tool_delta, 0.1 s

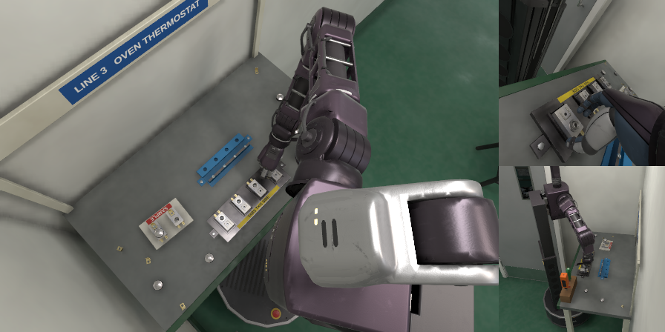R 132 956 317, 3 100 2, -48 3 -88, 44, tips 12 12 104, 20 66 105, 5 70 105, -8 33 53, -18 33 47. Base. Camera 1824, 6 95 32, 100 -6 0

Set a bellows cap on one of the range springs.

R500500498500500500499t500499500i500500500m500497501r500500502l500500501 B500500500
